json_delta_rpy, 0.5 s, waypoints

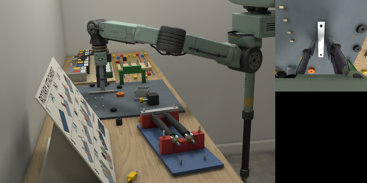R 771 -233 48, 0 0 -100, -16 -99 0, 36. Base. Camera 1058 1336 483, -26 -92 -29, -96 29 -5

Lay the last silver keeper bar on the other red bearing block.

{"arm": {"position": {"x": -0.7, "y": 0.4, "z": -18.6}, "rotation": {"roll": 0.0, "pitch": 0.0, "yaw": -0.3}}}
